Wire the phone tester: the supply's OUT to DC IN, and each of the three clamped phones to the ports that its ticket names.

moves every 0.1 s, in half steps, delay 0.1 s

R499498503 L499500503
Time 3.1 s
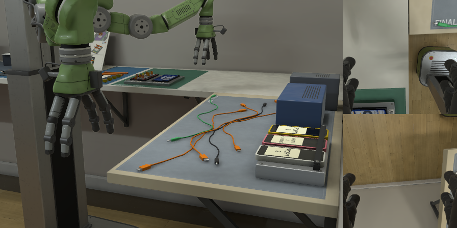C515 R450560456500600500544500590126t518426647i518574647m482574647r482426647e423508528 L534560718500600500456500410126t518574647i518426647m482426647r482574647e464522698

R499492503 L499494503
R499478503e502480499 L499480503e502482499
R499460503e500466500 L499462503e502464499
R497446504e502456499 L499450503e503452501
R496452506e500458500 L496454502e503456501
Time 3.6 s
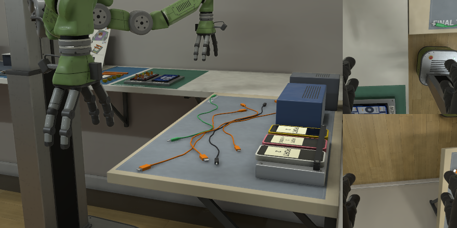C515 R451553456500600500544500590126t518426647i518574647m482574647r482426647e424502528 L535553718500600500456500410126t518574647i518426647m482426647r482574647e465516698

R497454504e500456500 L497456504e502458499
R499458503e502456499 L499460503e502460499
R499460503e502458499 L499462503e503462501
R500468504e501462502 L498470501e502468499
R499480503e501472502 L499482503e500478500
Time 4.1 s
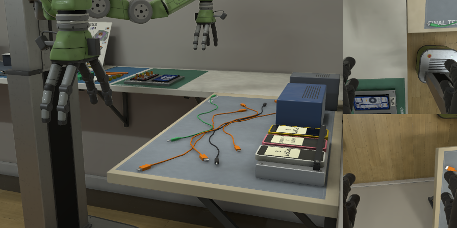C515 R451543456500600500544500590126t518426647i518574647m482574647r482426647e424492528 L534543718500600500456500410126t518574647i518426647m482426647r482574647e465506698

Re501486502
R497498504
hold
hold
hold
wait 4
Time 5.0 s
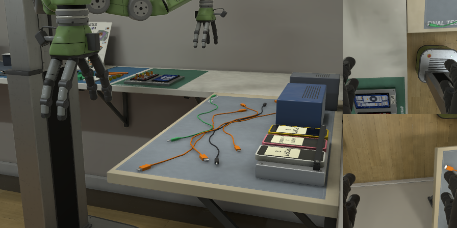C515 R450543456500600500544500590126t518426647i518574647m482574647r482426647e423490528 L535542718500600500456500410126t518574647i518426647m482426647r482574647e464504698

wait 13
R497518517500502500500t500502500i500499500m500499500r500501500 L496518497500516500500t500498500i500502500m500502500r500498500
R498542532500506500500t500507500i500493500m500493500r500507500 L493538490500536500500t500493500i500507500m500507500r500493500
R498570548500510500500t500512500i500488500m500488500r500512500 L489560483500554500500t500488500i500512500m500512500r500488500
R497580555500510500500t500511500i500489500m500489500r500511500 L488570481500564500500t500489500i500511500m500511500r500489500
R497588564500512500500t500509499i500490499m500490499r500510499 L486578480500570500500t500491500i500511500m500511500r500489500
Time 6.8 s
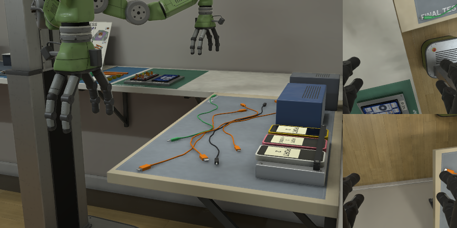C515 R450558466500600500549500587107t518439647i518562647m482562647r482438647e422504535 L533555714500600501424500435107t518562647i518438647m482438647r482562647e461510696

R497584569500512500500t500506500i500489500m500489500r500511500 L487578480499574498500t500494500i500511500m500511500r500489500
R497566582500516500500t500505500i500489500m500489500r500511500 L490570480499574498500t500495500i500511500m500511500r500489500
R495544597500518500500t500505500i500488500m500488500r500512500 L490558480498574501500t500495500i500511500m500511500r500489500
R495522606500520500500t500506500i500489498m500489498r500511498 L490536480500572500500t500494499i500511497m500511497r500489497
R495508610500520500500t500508500i500489493m500489493r500511493 L493518481499572498500t500493499i500511493m500511493r500489493
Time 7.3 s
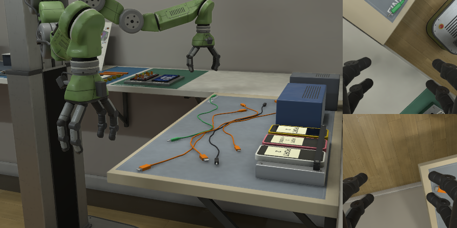C515 R450571489500600499562500578081t518447647i518545646m482545646r482455646e418525555 L530570708500600500400500495081t518552647i518455646m482455646r482545646e456517693

R496500612500520500500t500508500i500488487m500488487r500512487 L496506479499572498500t500492500i500512488m500512488r500488488
R496500612502520499500t500509498i500488486m500488486r500512486 L498502479500572500500t500491497i500513486m500513486r500487486
R497502609503520501500t500509494i500489490m500489490r500511490 L500500478500572500500t500491494i500511490m500511490r500489490
R496502603503520501500t500509490i500489495m500489495r500511495 L501500479500574500500t500491491i500511495m500511495r500489495
R497502582503516501500t500510488i500490499m500490499r500510499 L503500480500574500500t500490489i500510499m500510499r500490499
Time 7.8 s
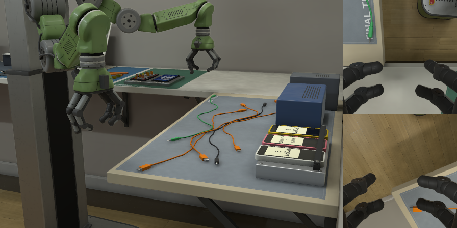C515 R449571514500600499574501567052t518461641i518528631m482528631r482472631e411535576 L530571703500600500414500551052t518540641i518472631m482472631r482528631e454515692

R497500560502512499500t500511490i500495500m500495500r500505500 L507500478498574501500t500488490i500505500m500505500r500495500
R498500532t500509493i500495500m500495500r500505500 L506500477498572501500t500490493i500505500m500505500r500495500
Rt500508497i500496500m500496500r500504500 L505500475500572500500t500492497i500504500m500504500r500496500
Rt500507499 L505498475499574498500t500493499
Rt500506500 L505500475500574500500t500494500
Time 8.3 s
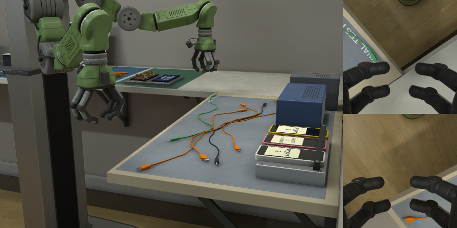C515 R449571522500600499578500563029t518475631i518520631m482520631r482480631e409537582 L532571697500600500464500593029t518525631i518480631m482480631r482520631e455513691

Rt500505500 L503500476500572500500t500495500
Rt500504500 L503500476500572500500t500501499r500499499
Rt500501499i500496498m500496498r500504498 L499500476499572498500t500499499i500504498m500504498r500496498
Rt500501500i500500499m500500499r500500499 L496500475499568498500t500498500i500500499m500500499r500500499
Rt500501500i500501500m500501500r500499500 L494498480500556500500i500499500m500499500r500501501
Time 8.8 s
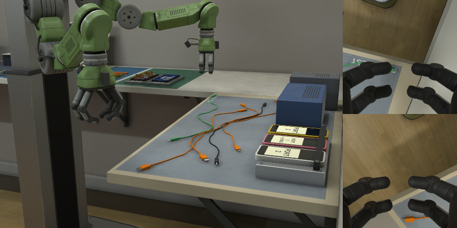C515 R449571522500600500578500563021t518480630i518517630m482517630r482483630e409537582 L533571690500600500527500596022t518521630i518483630m482483630r482517630e456512690

Ri500502501m500502501r500498501 L494498488500538500500i500498501m500498501r500502501
L495500494500520500500
L496500497
hold
hold
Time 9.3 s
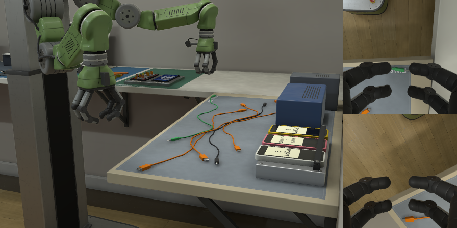C515 R448571522500600500578500563022t518481631i518519631m482519631r482481631e409537582 L532571688500600500544500590022t518519631i518481631m482481631r482519631e455511690

hold
hold
hold
R496498502 L497498504
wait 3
B502501500
B509505501
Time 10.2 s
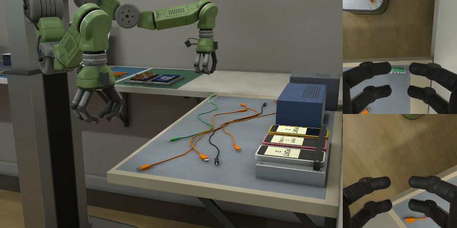C515 R448571522500600500578500563022t518481631i518519631m482519631r482481631e409537582 L532571689500600500544500590022t518519631i518481631m482481631r482519631e455511690

B519512503
B529518504
B538524505
B546528506
B551532507
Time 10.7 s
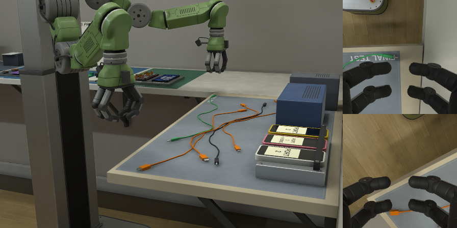C515 R468571525501600500577500564022t518481631i518519631m482519631r482481631e428537584 L549571692500600500542500591022t518519631i518481631m482481631r482519631e473511693

B555534508
B556535508
B556534508
B553532507
B549530507
